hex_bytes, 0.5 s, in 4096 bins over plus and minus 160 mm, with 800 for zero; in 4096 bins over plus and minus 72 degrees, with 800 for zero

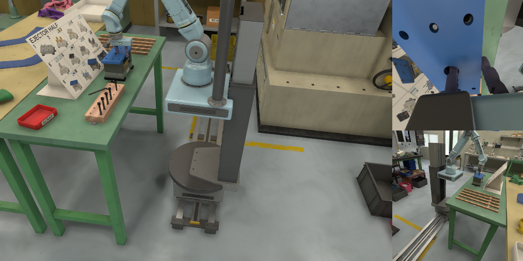R -374 667 1429, 5 100 -1, 99 -5 -11, 37. Base. Camera 1597, 3 63 78, 100 -4 0

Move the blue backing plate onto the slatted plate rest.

8027FC7B0760804803FFF800800800
